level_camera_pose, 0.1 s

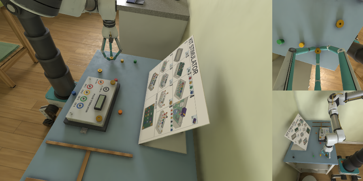R -105 538 669, 0 100 0, -94 0 33, 18, tips 0 -14 198, 13 7 199, -14 9 199. Base. Camera 557, 6 78 62, 100 -8 0
R474634417500600500406500533018t500500500i500500500m500500500 B500500500

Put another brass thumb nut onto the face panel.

R472624412500600500401500511003t500514495i480490492m520487491
